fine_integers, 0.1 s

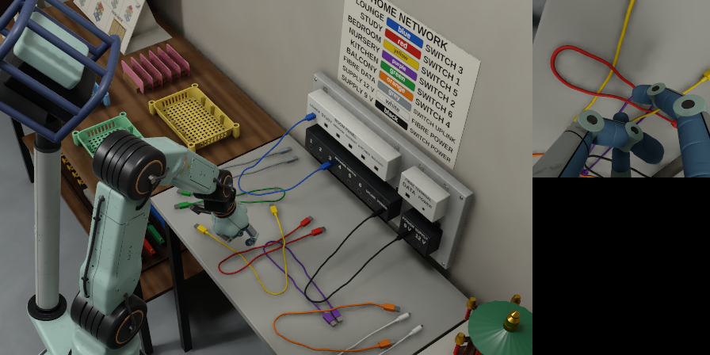R 360 111 69, 29 2 -96, 96 6 29, 31, tips 0 28 102, 18 11 147, -18 10 146. Base. Camera -269 -919 1465, 40 59 -70, 83 -56 1
35951,11060,6889,20038,21332,3178,3063,0,2804,10196,1834,1054,14674,-1819,998,14643,0,0,0

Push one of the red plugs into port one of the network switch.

41378,11429,8327,19119,21702,3699,3052,0,2809,10240,1822,1056,14678,-1837,987,14656,-11,1,0
